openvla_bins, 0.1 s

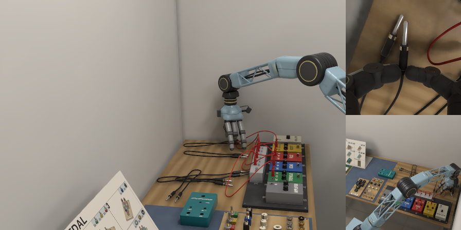R 275 119 2076, 5 97 24, 19 23 -95, 5, tips 0 -15 158, 30 96 176, 0 12 160, -30 102 173. Base. Camera 722, -5 -96 -27

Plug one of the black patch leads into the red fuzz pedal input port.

128 128 128 128 128 128 0 128 128 128 128 128 128 128 128 128 128 127 129 128 128 128
